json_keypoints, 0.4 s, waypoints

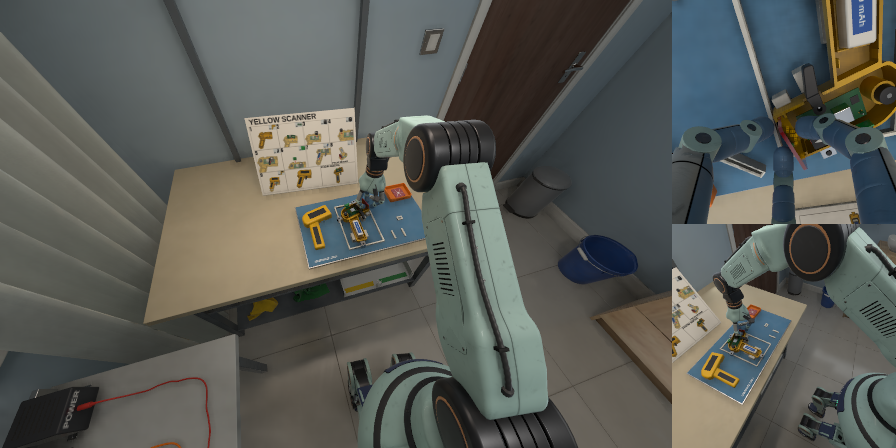R 594 6 856, -3 4 -100, 57 82 1, 22, tips 0 -18 146, 17 10 146, -17 9 146. Base. Camera 45 201 1512, 58 -8 -81, -13 -99 0
{"arm": {"points": [597.8, 1.0, 976.2, 581.6, -11.1, 856.1, 605.6, 23.2, 856.7], "thumb": [0.0, -18.3, 146.3], "index": [16.8, 10.1, 146.3], "middle": [-16.7, 9.0, 146.1]}, "base": [0.0, 0.0, 0.000]}

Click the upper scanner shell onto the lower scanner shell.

{"arm": {"points": [597.8, 1.0, 978.1, 581.5, -11.3, 858.0, 605.8, 23.3, 858.6], "thumb": [0.0, -18.8, 146.9], "index": [16.5, 9.8, 146.7], "middle": [-16.5, 9.6, 146.6]}}
